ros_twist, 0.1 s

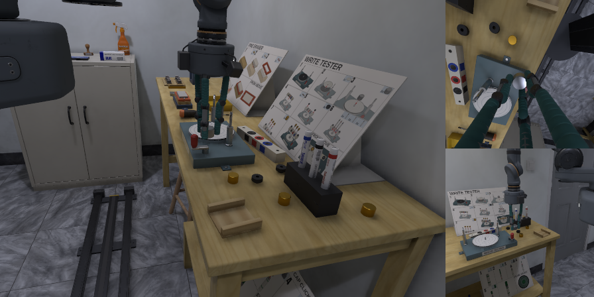R 467 -43 108, 0 1 -100, -92 -40 -1, 33. Base. Camera -30 -422 348, 76 50 -42, 58 -82 6

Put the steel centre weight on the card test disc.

twist: {linear: {x: 0.035, y: 0.012, z: 0.024}, angular: {x: 0.00, y: 0.00, z: 0.00}}
gripper: {position: 0.000}
cmd_vel: {linear: {x: 0.000, y: 0.000}, angular: {z: 0.00}}
